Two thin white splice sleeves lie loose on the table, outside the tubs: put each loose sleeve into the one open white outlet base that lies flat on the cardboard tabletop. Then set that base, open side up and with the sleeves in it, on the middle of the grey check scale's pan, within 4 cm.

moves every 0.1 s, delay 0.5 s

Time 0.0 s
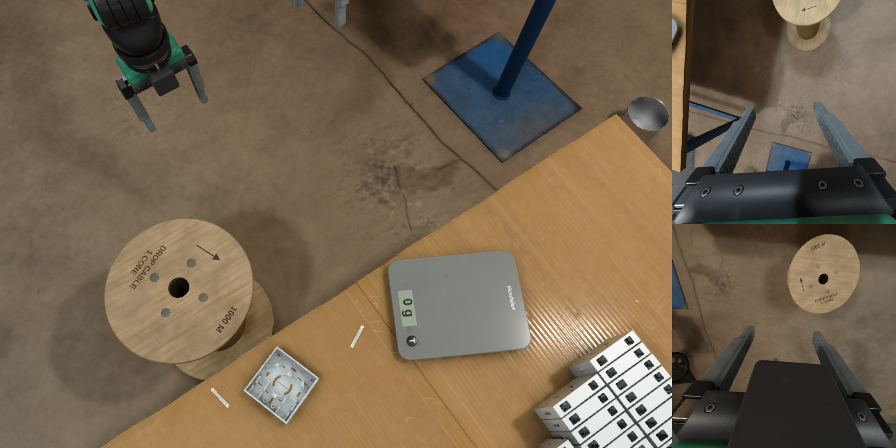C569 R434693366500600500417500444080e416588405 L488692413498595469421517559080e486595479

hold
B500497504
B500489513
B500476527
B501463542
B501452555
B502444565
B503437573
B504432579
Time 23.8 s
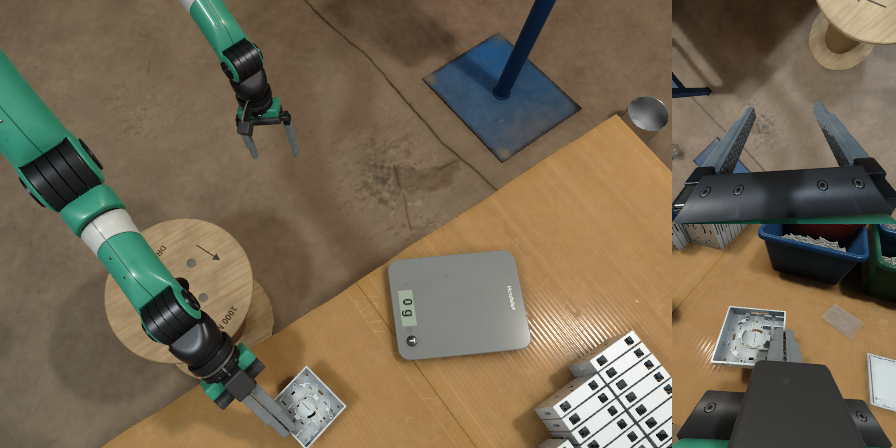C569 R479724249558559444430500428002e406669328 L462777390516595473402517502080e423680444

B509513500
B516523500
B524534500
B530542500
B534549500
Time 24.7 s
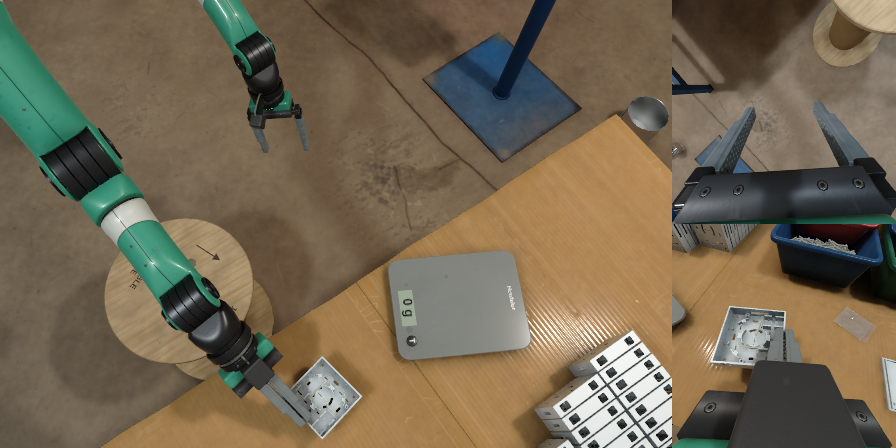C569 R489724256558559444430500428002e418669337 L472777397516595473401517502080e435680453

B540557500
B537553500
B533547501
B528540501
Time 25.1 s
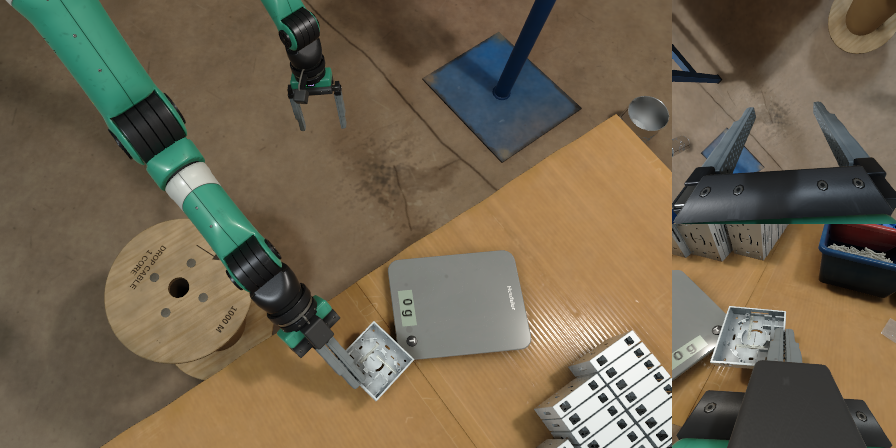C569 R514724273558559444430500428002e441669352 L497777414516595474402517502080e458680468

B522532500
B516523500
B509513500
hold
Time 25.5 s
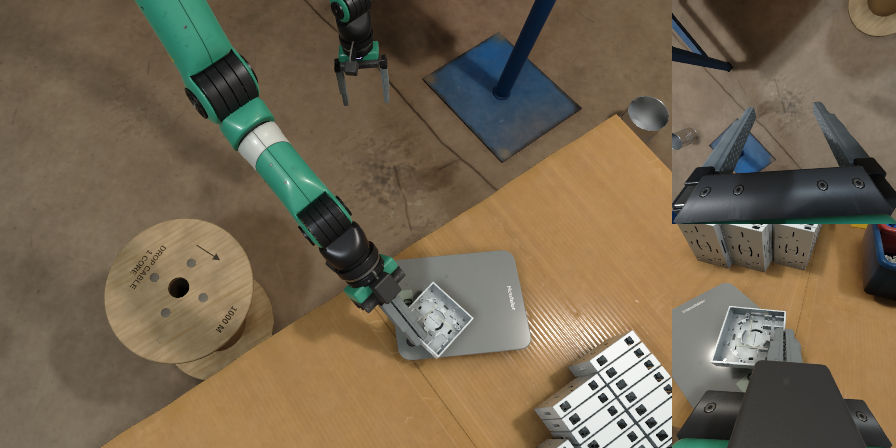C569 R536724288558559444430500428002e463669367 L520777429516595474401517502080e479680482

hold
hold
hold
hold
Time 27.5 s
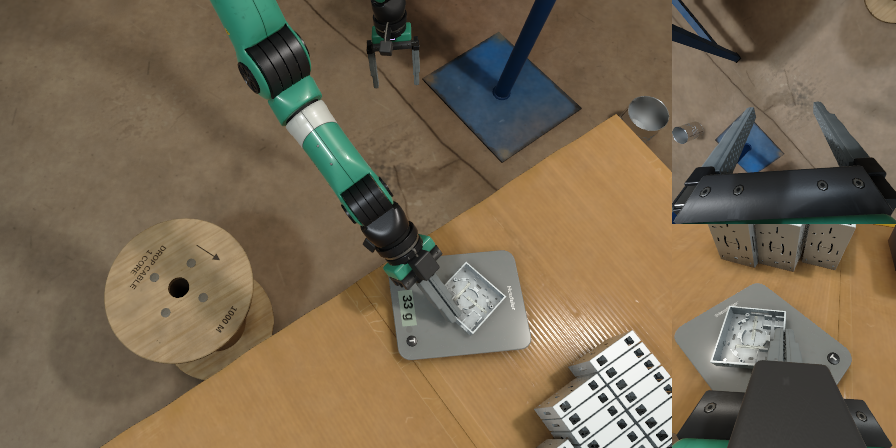C569 R544729293558559444431500428002e474667371 L529777436516595473401517502080e490680489

hold
hold
R500495500
R500487500
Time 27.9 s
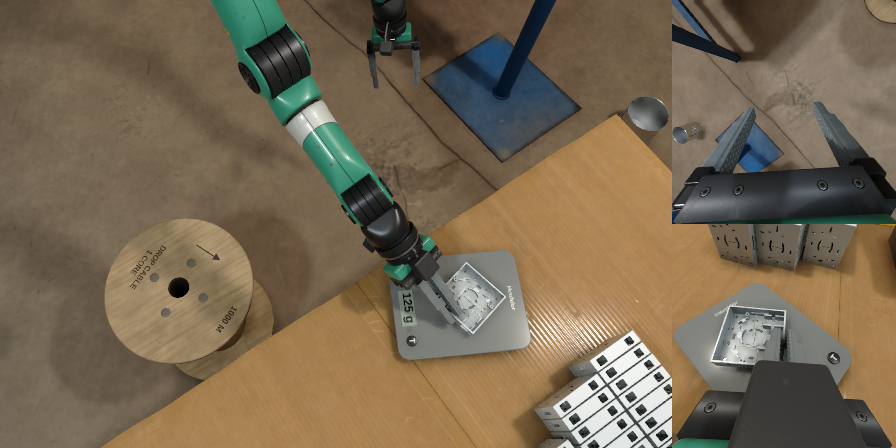C569 R544729293558559444431500428014e474667371 L529777436516595473401517502080e490680489

R496478504
R489471511
R479470521500500500515
R470476530
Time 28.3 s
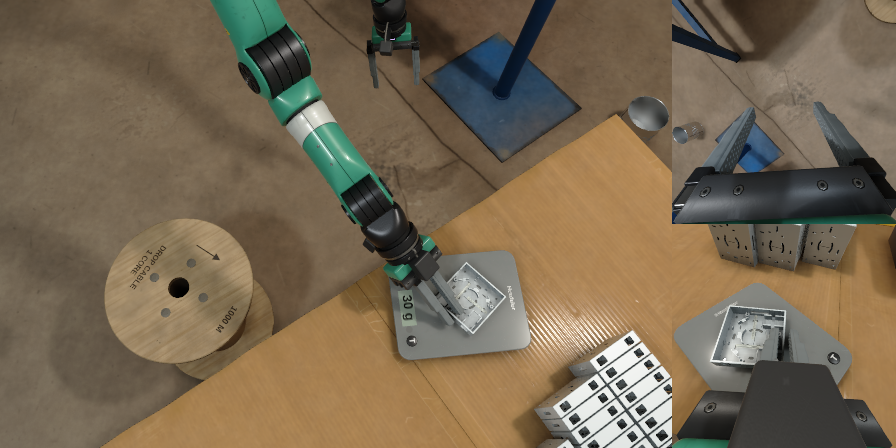C569 R544728293558559444430500428014e474667371 L529777436516595473401517502080e490680489

R464485535500500499516
R462494537
R466498533
R473501527
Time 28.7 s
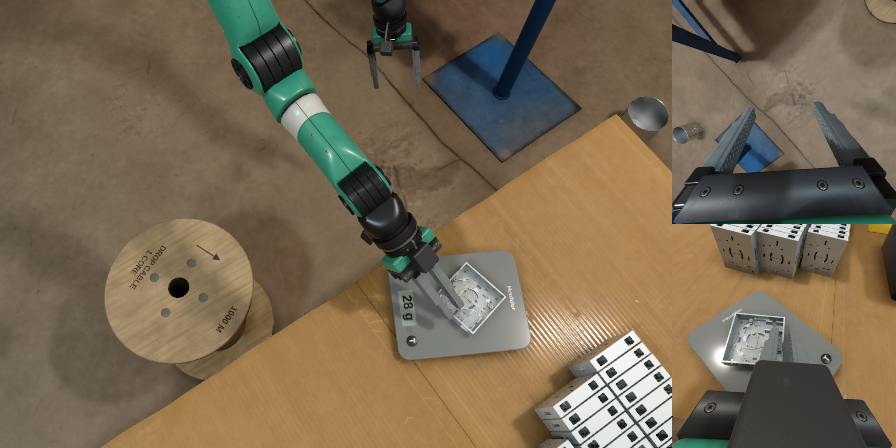C569 R540719297558559444430500428017e468673378 L530777436516595473401517502080e490680489

R483501518500500500500
R491501509
hold
hold
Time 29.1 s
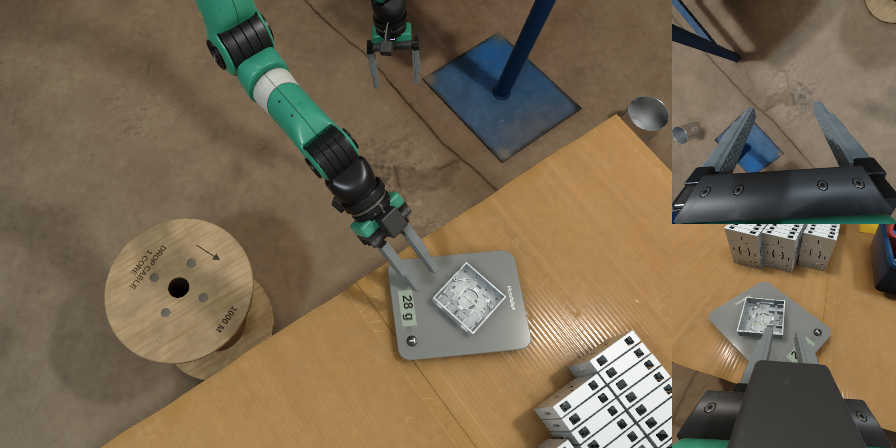C569 R528716308558559444430500428030e456679392 L529777436516595474401517502080e490680489

hold
hold
hold
hold
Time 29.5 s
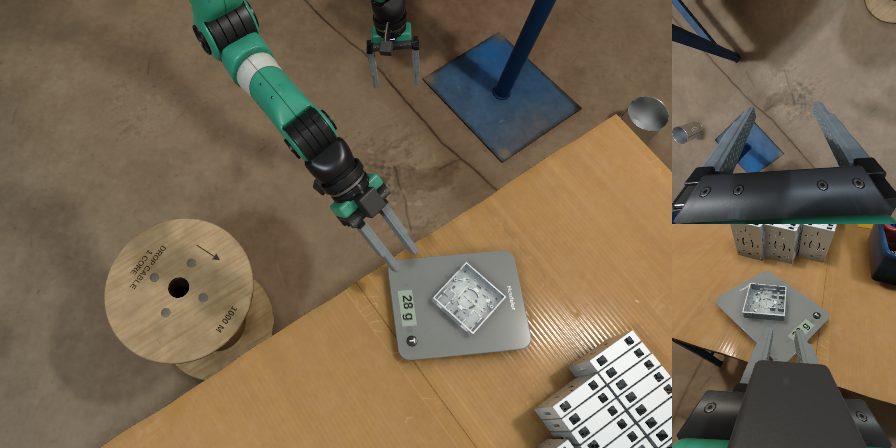C569 R524716313558559444430500428030e452681397 L529777436516595474401517502080e490680489

hold
hold
hold
hold
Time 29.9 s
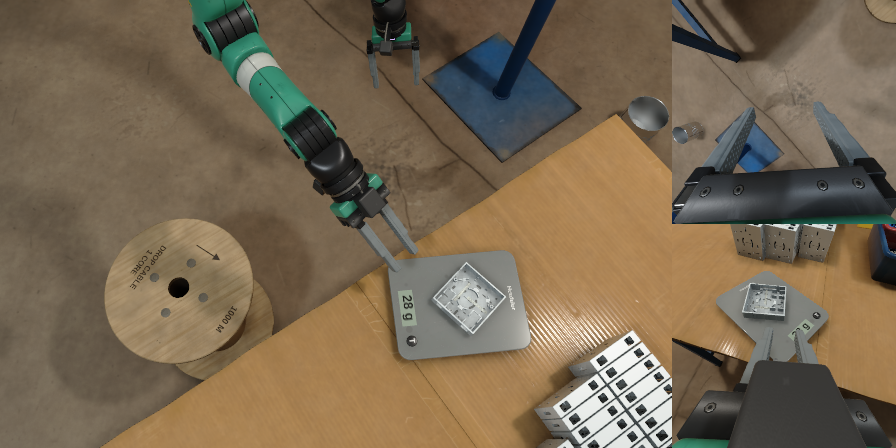C569 R524716313558559444430500428030e452681397 L529777436516595473401517502080e490680489

hold
hold
hold
hold
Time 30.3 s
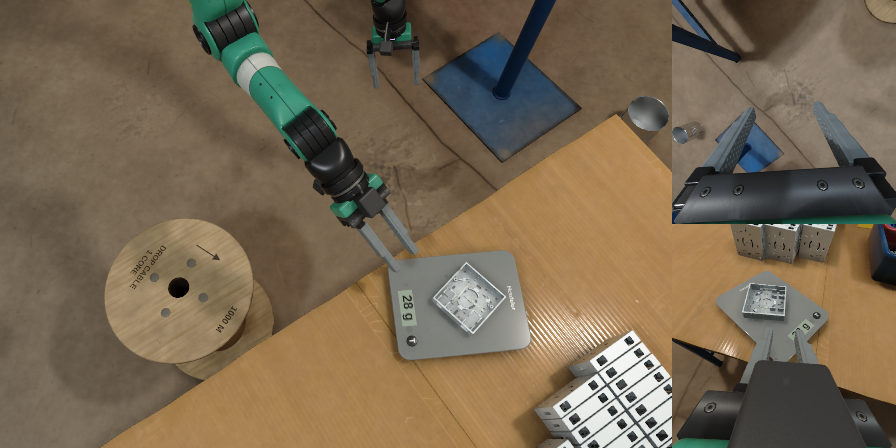C569 R524716313558559444430500428030e452681397 L529777436516595473401517502080e490680489

done
